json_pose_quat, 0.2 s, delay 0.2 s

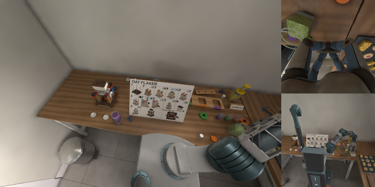R 288 -535 102, -29 -1 -96, -60 -78 19, 17, tips 0 -19 156, 20 0 156, 0 17 155, -17 0 155. Base. Head 10 55. Camera 11 175 766, 56 10 -82, 17 -98 0
{"arm": {"position": [0.288, -0.535, 0.102], "rotation": [0.053, 0.933, -0.329, -0.135], "gripper": 0.017, "thumb": [0.000, -0.019, 0.156], "index": [0.020, 0.000, 0.156], "middle": [0.000, 0.017, 0.155], "ring": [-0.017, 0.000, 0.155]}, "base": [0.000, 0.000, 0.000], "head": [0.175, 0.961]}

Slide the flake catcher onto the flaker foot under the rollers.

{"arm": {"position": [0.248, -0.458, 0.139], "rotation": [0.024, 0.971, -0.215, -0.097], "gripper": 0.001, "thumb": [0.000, -0.011, 0.152], "index": [0.004, -0.002, 0.148], "middle": [0.002, 0.009, 0.151], "ring": [-0.009, -0.002, 0.151]}}
